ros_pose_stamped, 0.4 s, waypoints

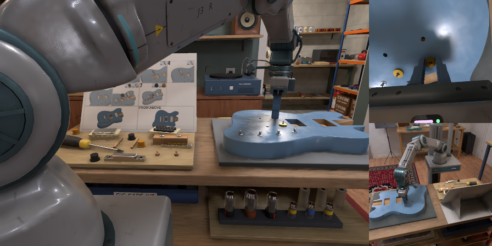R 604 -396 936, -1 0 -100, 95 -30 -1, 20. Camera -96 -152 1134, 95 7 -31, 7 -100 -2
pose: {position: {x: 0.6039, y: -0.3957, z: 0.9362}, orientation: {x: -0.806, y: -0.592, z: 0.004, w: 0.003}}
gripper: {position: 0.0203}

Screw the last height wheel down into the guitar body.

pose: {position: {x: 0.6045, y: -0.3955, z: 0.9367}, orientation: {x: -0.989, y: -0.146, z: 0.003, w: -0.001}}
gripper: {position: 0.0171}
